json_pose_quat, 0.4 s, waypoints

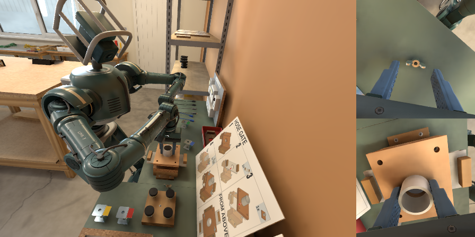R 394 -99 97, 1 1 -100, -98 -19 -1, 43. L 319 88 42, 0 -1 -100, -58 82 0, 50. Base. Camera 543 -616 606, -18 83 -53, 97 25 6
{"right": {"position": [0.394, -0.099, 0.097], "rotation": [0.006, -0.772, 0.636, -0.002], "gripper": 0.043}, "left": {"position": [0.319, 0.088, 0.042], "rotation": [0.000, 0.302, -0.953, 0.003], "gripper": 0.050}, "base": [0.000, 0.000, 0.000]}

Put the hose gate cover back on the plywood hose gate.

{"right": {"position": [0.393, -0.099, 0.093], "rotation": [0.007, -0.772, 0.636, -0.002], "gripper": 0.033}}
